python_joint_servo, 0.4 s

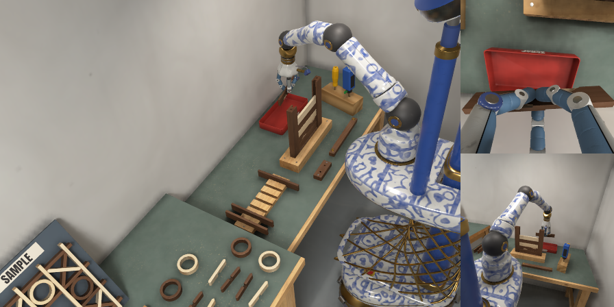R joints 10 47 -14 75 14 56 -91, 611 -182 187, 7 0 -100, 44 90 3, 7, tips 0 -11 145, 8 1 143, -13 9 146. Torso joints 536. Base. Camera -239 1208 1395, 49 -53 -69, -82 -55 -15
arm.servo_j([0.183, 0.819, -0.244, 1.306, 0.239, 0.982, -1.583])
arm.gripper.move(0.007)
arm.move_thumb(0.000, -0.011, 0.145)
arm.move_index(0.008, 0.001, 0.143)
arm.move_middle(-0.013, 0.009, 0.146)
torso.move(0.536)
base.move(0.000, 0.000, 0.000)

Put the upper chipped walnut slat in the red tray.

arm.servo_j([0.204, 0.899, -0.226, 1.269, 0.247, 0.928, -1.591])
arm.gripper.move(0.000)
arm.move_thumb(0.000, -0.007, 0.142)
arm.move_index(0.002, 0.002, 0.141)
arm.move_middle(-0.003, 0.002, 0.141)
